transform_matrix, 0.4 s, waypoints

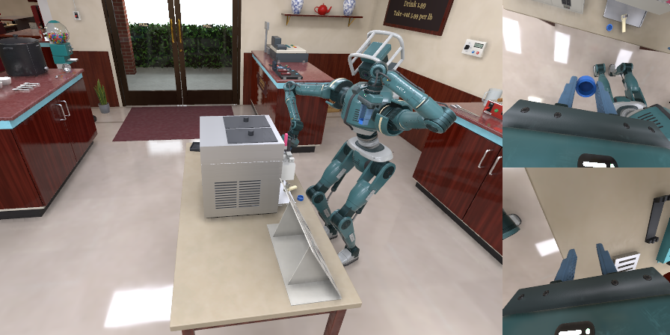R 377 -257 59, 30 -14 -95, 93 -20 32, 38. L 341 298 496, 5 -2 -100, -26 -97 1, 34. Base. Camera 1250 1161 944, -36 -78 -52, -92 40 3
right matrix: 0.230 0.927 0.295 0.377 0.971 -0.198 -0.136 -0.257 -0.067 0.318 -0.946 0.059; gripper: 0.038
left matrix: 0.964 -0.260 0.053 0.341 -0.259 -0.966 -0.022 0.298 0.057 0.008 -0.998 0.496; gripper: 0.034
base: 0.000 0.000 0.000

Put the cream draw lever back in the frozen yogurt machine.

right matrix: -0.216 0.885 0.412 0.411 0.943 0.298 -0.146 -0.224 -0.252 0.357 -0.899 0.056
left matrix: 0.964 -0.260 0.053 0.341 -0.259 -0.966 -0.023 0.298 0.057 0.008 -0.998 0.496; gripper: 0.000
